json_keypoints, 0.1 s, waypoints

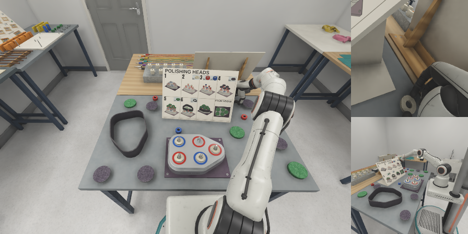R 798 -267 -2, 0 0 -100, 86 51 0, 19, tips 24 38 154, 24 95 156, 9 61 96, -14 57 86, -30 57 77. Base. Camera 21 153 713, 66 -2 -75, -3 -100 0
{"arm": {"points": [797.2, -267.7, 117.6, 780.8, -277.2, -2.5, 814.2, -257.3, -2.3], "thumb": [23.8, 38.2, 154.3], "index": [24.0, 95.3, 155.7], "middle": [8.8, 61.5, 96.2], "ring": [-14.0, 57.3, 85.7], "little": [-29.9, 56.8, 77.4]}, "base": [0.0, 0.0, 0.000]}

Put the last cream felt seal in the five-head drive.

{"arm": {"points": [796.3, -268.2, 129.2, 781.0, -277.0, 9.2, 811.4, -258.8, 9.2], "thumb": [23.9, 40.6, 154.0], "index": [24.1, 92.4, 155.6], "middle": [8.8, 61.6, 93.3], "ring": [-14.2, 57.9, 84.3], "little": [-30.0, 57.6, 75.3]}, "base": [-0.4, 0.0, 0.000]}
